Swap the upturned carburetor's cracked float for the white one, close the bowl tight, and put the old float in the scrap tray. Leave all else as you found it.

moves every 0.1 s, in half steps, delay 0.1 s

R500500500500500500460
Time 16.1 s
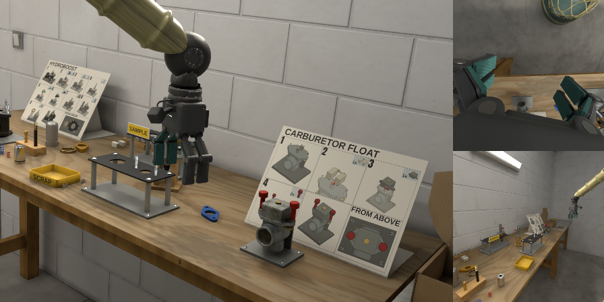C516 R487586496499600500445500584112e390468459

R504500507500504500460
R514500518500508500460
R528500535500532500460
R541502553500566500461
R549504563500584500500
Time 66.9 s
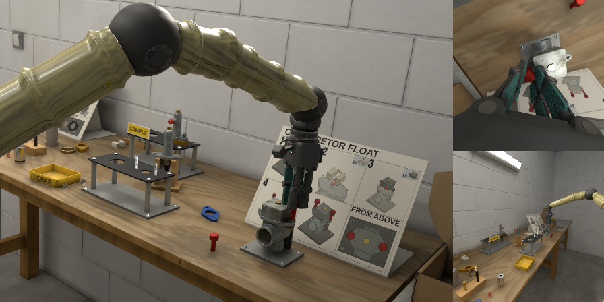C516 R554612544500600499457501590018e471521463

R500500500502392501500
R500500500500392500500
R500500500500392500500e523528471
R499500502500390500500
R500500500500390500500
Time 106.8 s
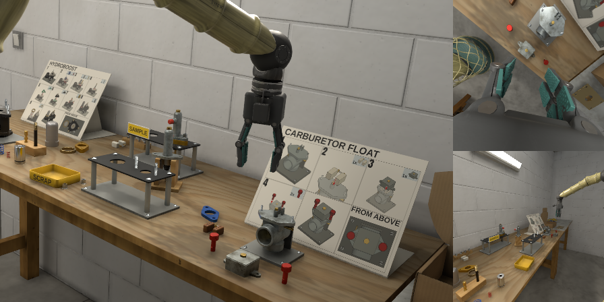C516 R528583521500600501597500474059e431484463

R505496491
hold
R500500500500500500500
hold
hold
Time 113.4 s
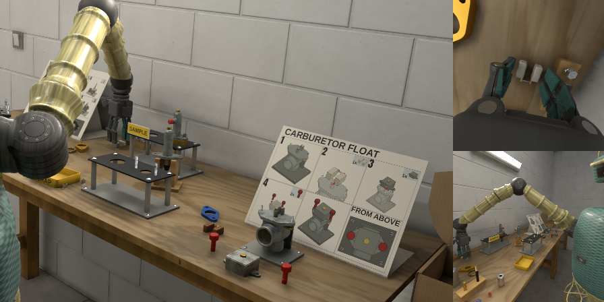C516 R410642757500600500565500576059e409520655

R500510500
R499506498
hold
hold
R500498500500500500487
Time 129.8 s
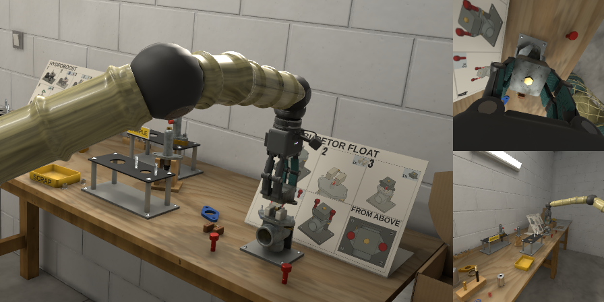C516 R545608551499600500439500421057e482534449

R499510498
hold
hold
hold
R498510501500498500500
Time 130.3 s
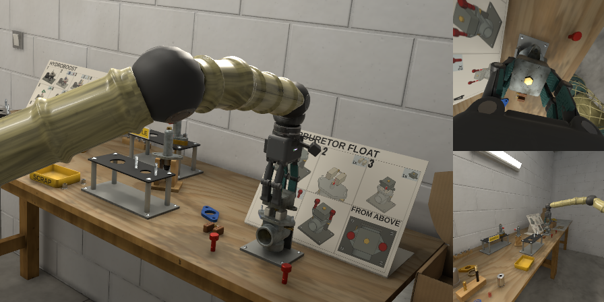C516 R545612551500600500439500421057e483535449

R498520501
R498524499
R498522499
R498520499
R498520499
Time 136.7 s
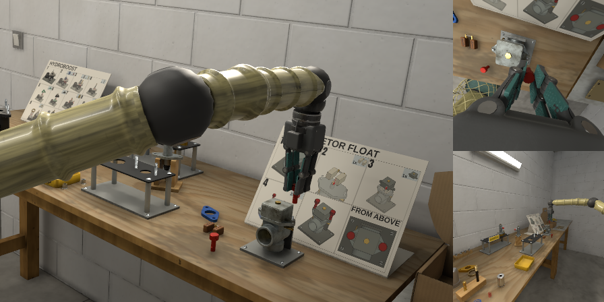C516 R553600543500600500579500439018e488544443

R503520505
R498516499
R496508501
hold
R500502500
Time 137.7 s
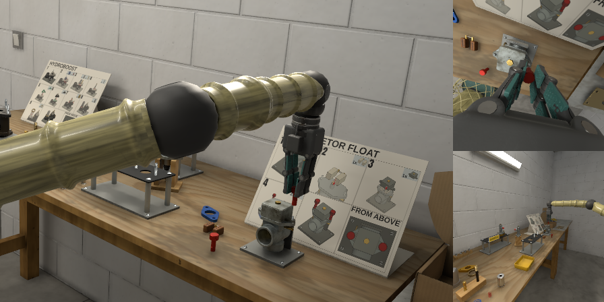C516 R554604544500600500580501440018e489547443

R502530501
R500528500
R498522499
R498516501
R498510501
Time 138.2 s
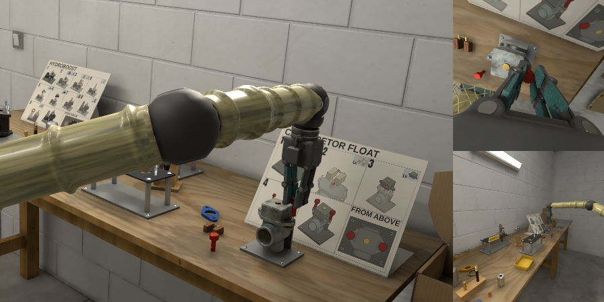C516 R554612544500600500580501440018e490550442

R498506499
R500504500
R499502502
hold
hold
R499504502
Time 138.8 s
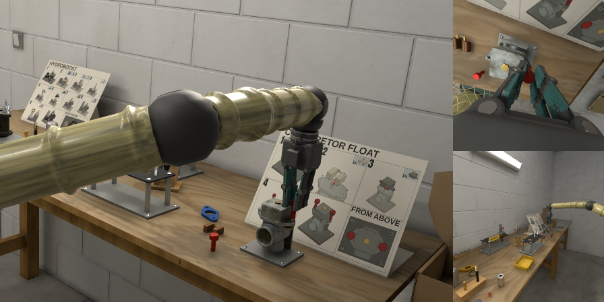C516 R554612544500600500580501440018e490550442

R498504501500506500500
R498504501500542500500e500498500
R498506501500582500500
R498504501500600500500e495486505
R498504501500604500500
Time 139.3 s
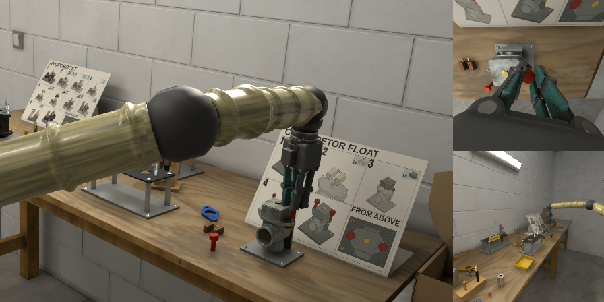C516 R554612544500600500549500413018e490549442

R498504501500604500500
R497504503501604502500e493484509
R497504503501602502500
R498504501502602501500e494484507
R498504501500604500500
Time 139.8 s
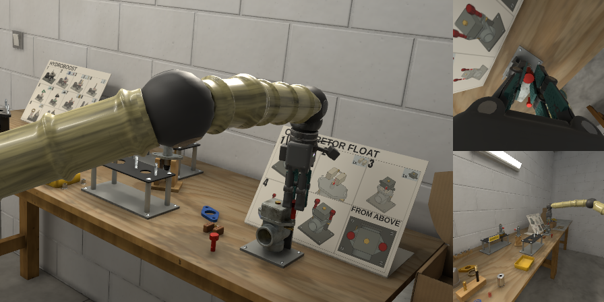C516 R554612544500600500455500410018e487543444

R497504503499604502500
R499504504501604502500e490482512
R497504503502606501500
R499504504500608500500e488480513
R499504504499608502500
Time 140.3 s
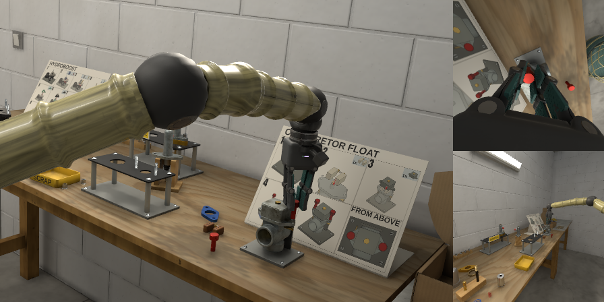C516 R554612544500600500401500489018e484537447

R499504504500608500500
R499504504500608500500e484478519
R499504504502608501500
R499504504502608501500
R499504504499608502500e481478524
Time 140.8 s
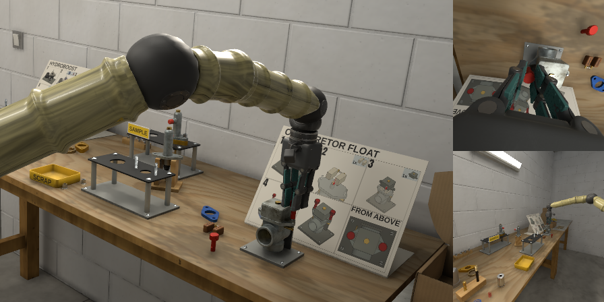C516 R554612544500600500439500579018e480531452

R499504504499608502500
R499504504502610501500
R499504504500608500500e478480527
R499504504500608500500
R499504504502608501500
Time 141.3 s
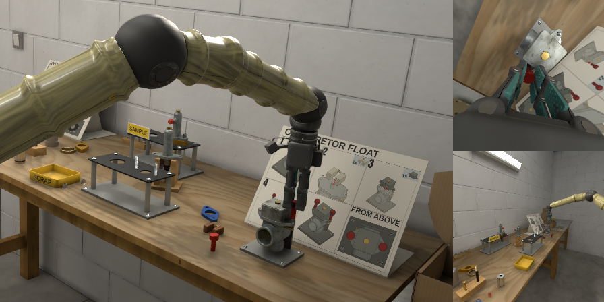C516 R554612544500600500536500593018e474525459

R499504504502608501500e477480531
R499504504502608501500
R499504504500608500500e476484535
R497504503500608500500
R497504503502608501500
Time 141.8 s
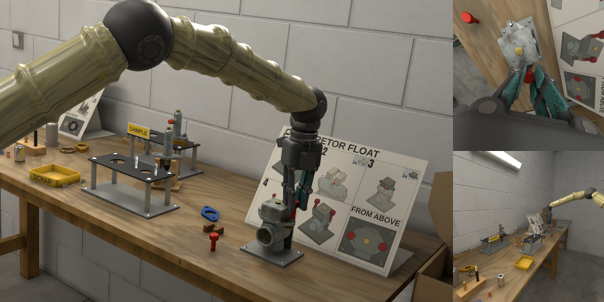C516 R554612544500600500599500517018e468519468

R497504503500608500500e474490543
R497504503499604502500
R497504503499594502500e463492558
R497504503500582500500e450494584
R497504503500550500500e462500564
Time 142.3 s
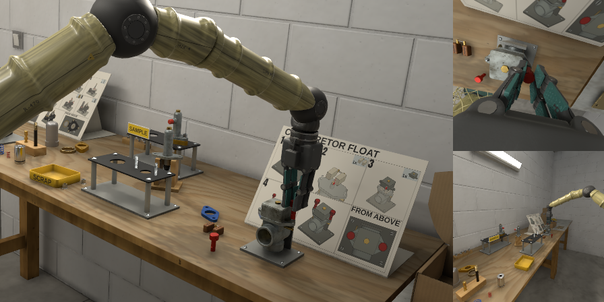C516 R554612544500600501571501430018e460516480

R497504503498518499500
hold
hold
R498498501500500500512
R498494501500494500500e492500512
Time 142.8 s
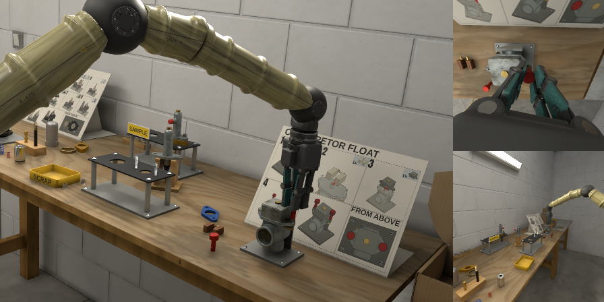C516 R554612544500600500559500420018e455516488

R498494501500462500500e495500509
R499496502500428500500
R500498500498408499500
R501500498498398499500
R499500502500394500500e530502452
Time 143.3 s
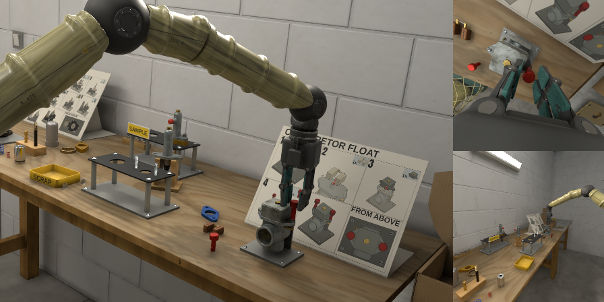C516 R554612544500600500597500474030e457515484

R499498502500394500500
R501498498500394500500
R500500500500392500500
R498500501500392500500e531514455
R498500499500394500500
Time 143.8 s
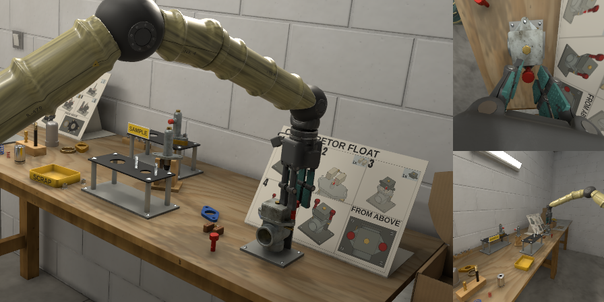C516 R554612544500600500579500562030e463517474

R501500498500394500500
R500500500500392500500
R499500502500392500500e529520464
R499500502500394500500
R500500500500394500500
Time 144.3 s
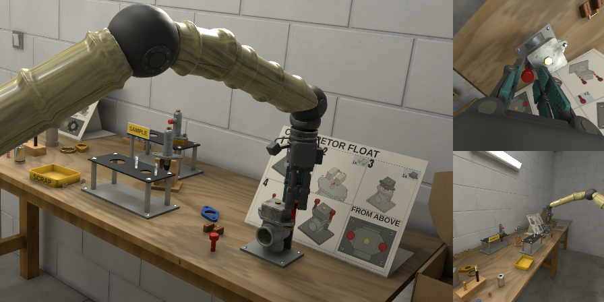C516 R554612544500600500488500599030e471521464

R498500499500394500500e524524467
R498500499498394499500
R500498500501392498500
R499500502500392500500e522526473
R498500499500394500500
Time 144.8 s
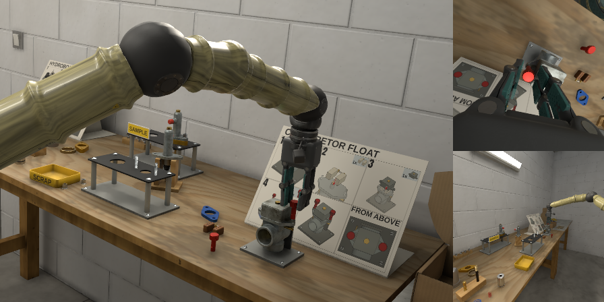C516 R554612544500600500405500531030e478529454

R500500500500394500500
R500500500500392500500e518526478
R498500501501392498500
R500500500501394498500
R498500499498394499500e514528485
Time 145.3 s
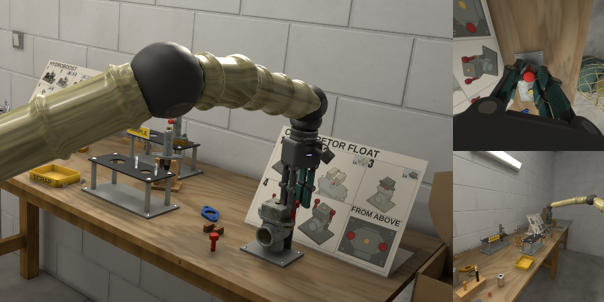C516 R554612544500600500418500443030e482534449

R499500502498394499500
R500500500500394500500
R498498499500396500500e513522485
R498498499500398500500
R499500502500398500500e511524489
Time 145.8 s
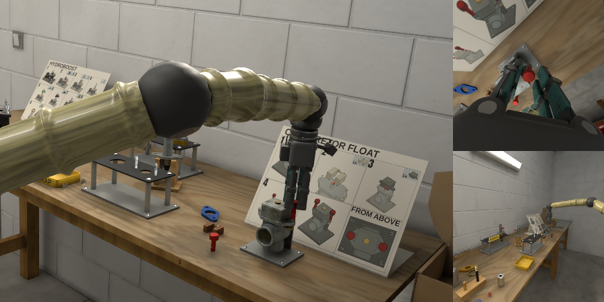C516 R554611544500600500504500400030e486540446

R499502502501398498500e516534486
R500500500501398498500
R501500498500414500500e513532489
R498498501500454500500
hold
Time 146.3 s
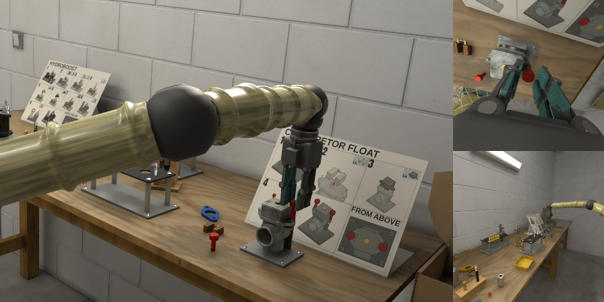C516 R554612544500600500579500439030e489548442

hold
R500498500500500500479
R500498500
hold
hold
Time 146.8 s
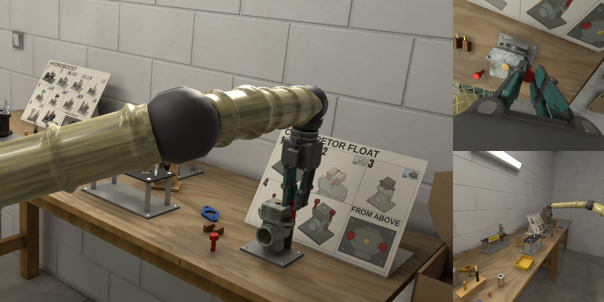C516 R554612544500600500581500441018e490549442

R499498502500518500500
R499498502500558500500e497492503
R499498502500588500500
R499498502500600500500
R499498502500602500500e492484506
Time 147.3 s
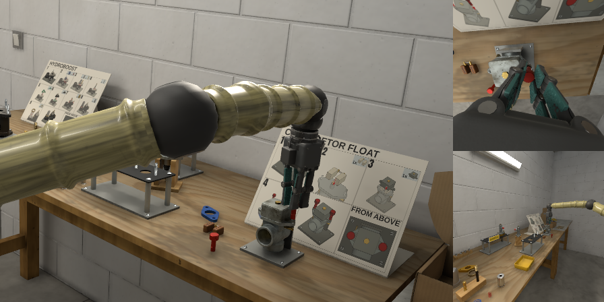C516 R554612544500600500544500410018e489547443

R499498502500602500500
R499498502502602501500
R499498502502602501500e492480508
R499498502500602500500
R499498502502602501500
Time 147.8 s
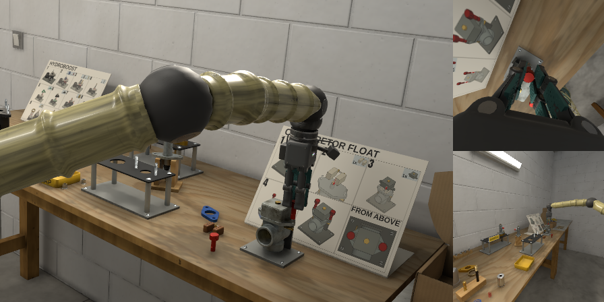C516 R554612544500600500450500413018e486542445

R499498502502602501500e489480509
R499498502500604500500
R499498502500606500500e488480513
R499498502502608501500
R499498502502608501500
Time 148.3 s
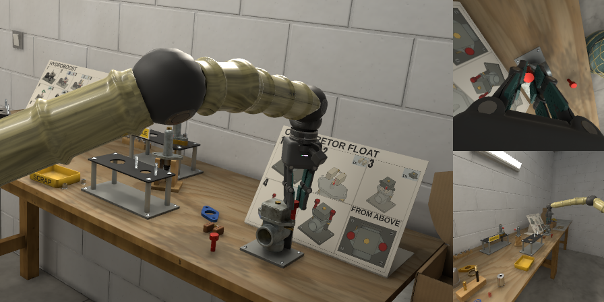C516 R554612544500600500400500495018e483536448

R499498502500608500500e484478519
R499498502500606500500
R499498502500606500500
R499498502500608500500
R499498502502608501500e481478524
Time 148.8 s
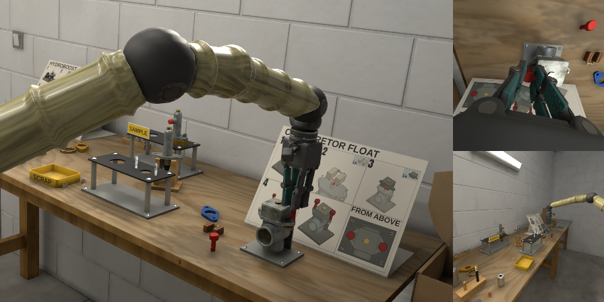C516 R554612544500600500444500583017e479529454

R499498502502606501500
R499498502502606501500e480478526
R499498502500608500500
R498498501500608500500e477478529
R498498501500606500500
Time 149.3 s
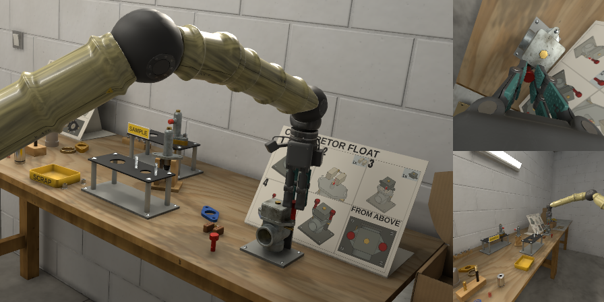C516 R554612544500600500543500590017e473523461

R498498501502606501500
R498498501502608501500e476484535
R499498504500608500500
R499498502500606500500
R498498501500606500500e475488539
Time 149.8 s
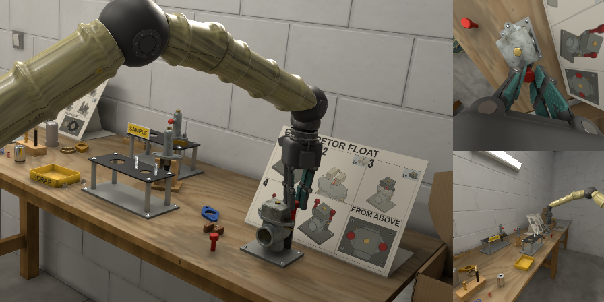C516 R554612544500600500599500510018e466518471

R498498501500608500500
R498498501500608500500
R498498501499604502500e458496569
R497498503500570500500e464498563
R497498503498526499500
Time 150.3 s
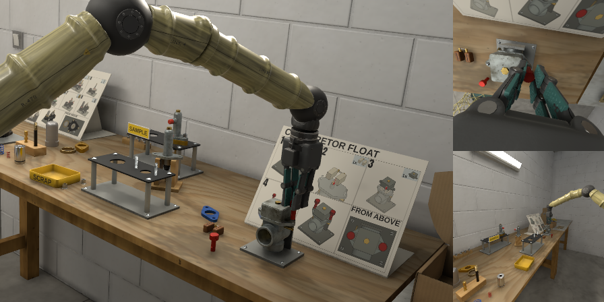C516 R554612544500600501564501423018e457515484

hold
hold
R498498501500498500512
hold
hold
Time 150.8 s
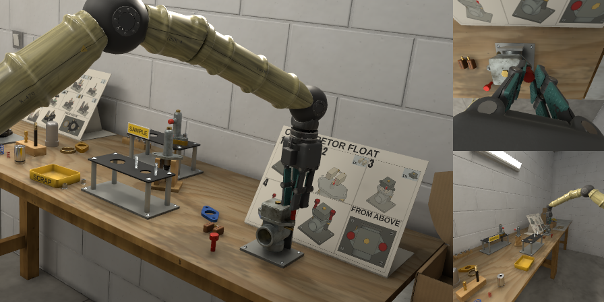C516 R554612544500600501559501420026e455515487

hold
R501500498500484500500
R500500500500442500500
R500500500500406500500
R500500500498394499500
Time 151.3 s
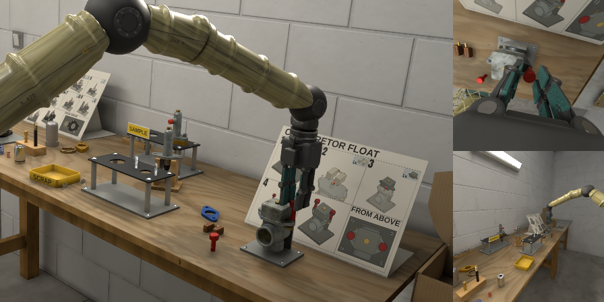C516 R554612544500600500581500441030e456515485

R500498500498392499500e529506456
R500498500500392500500
R500498500502394501500
R498500499500394500500
R498500501500394500500e528514458
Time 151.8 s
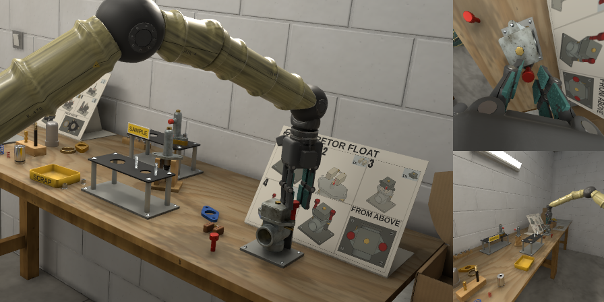C516 R554612544500600500592500539030e463517474

R500500500500394500500
R501500498500392500500
R500500500500392500500e527520464
R498498501500394500500
R500500500500394500500
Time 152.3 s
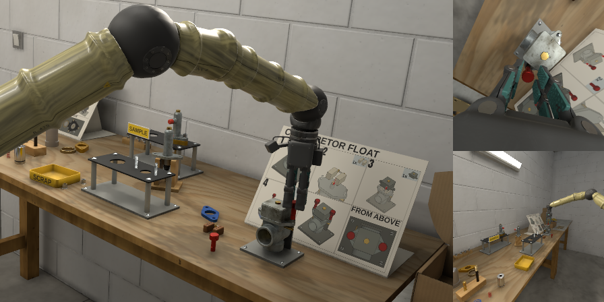C516 R554612544500600500504500600030e472522462

R500500500500394500500e525524470
R499500502500394500500
R500500500501392498500
R498500501501392498500e520524472
R498500501498394499500
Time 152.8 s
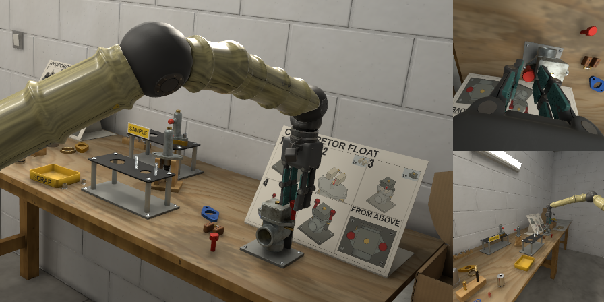C516 R554612544500600500423500563030e477527456

R500500500498394499500
R500500500500392500500e519526476
R498500499500392500500
R500498500500394500500
R498500501500394500500e516526481
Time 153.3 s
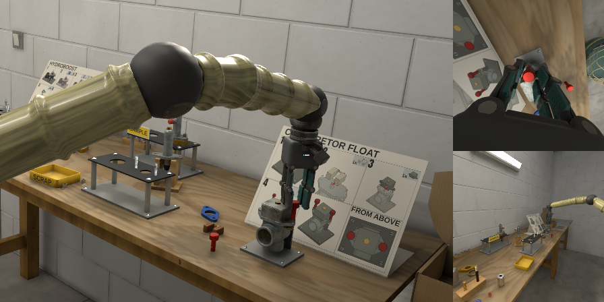C516 R554612544500600500406500467030e482534450

R498500501501394498500
R501500498501396498500
R500500500500398500500e513524489
R499500502498398499500
R500500500498398499500e511524489
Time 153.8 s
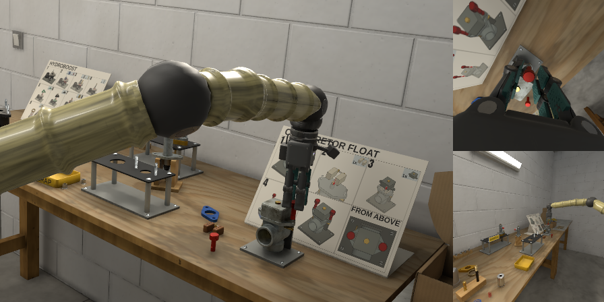C516 R554612544500600500487500401030e486541445

R498498499500398500500
R498498499500398500500
R498500501500398500500e508522492
R499500502500402500500e513532491
R500500500500438500500
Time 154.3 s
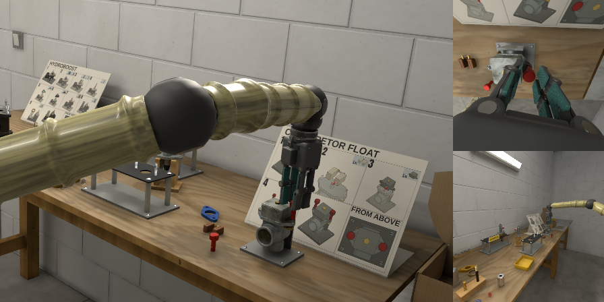C516 R554612544500600500568500426030e488546443

R500500500500478500500
hold
R498498501500500500480
hold
hold
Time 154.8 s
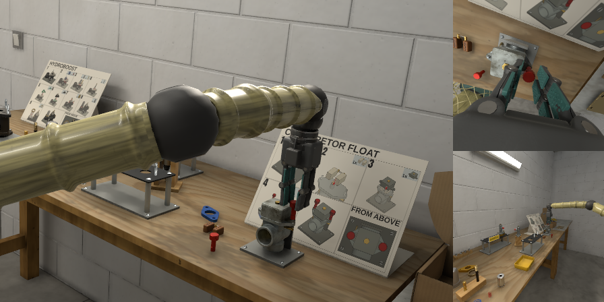C516 R554612544500600500581500441023e489549442

hold
R498500501500506500500
R498500501500540500500e500498500
R498500501500578500500
R498498501500598500500e493484504
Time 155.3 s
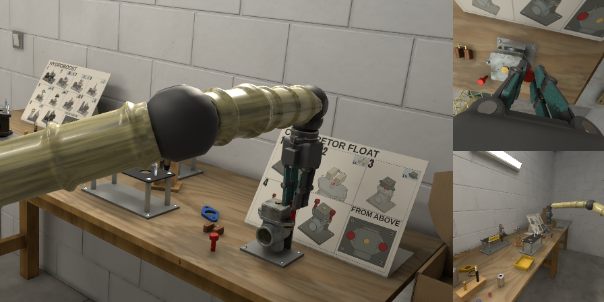C516 R554612544500600500566500425018e489548442

R498498501500602500500
R499498502500602500500
R499498502500602500500e492482508
R499498502500602500500
R499498502502602501500
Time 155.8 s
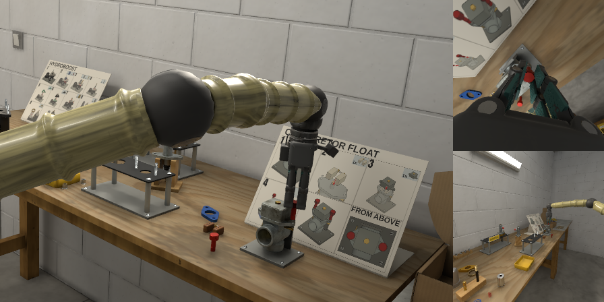C516 R554612544500600500475500403018e487543444

R498498501502602501500e490478508
R499498502500602500500
R499498502500604500500e490482514
R499498502500606500500
R499498502502606501500
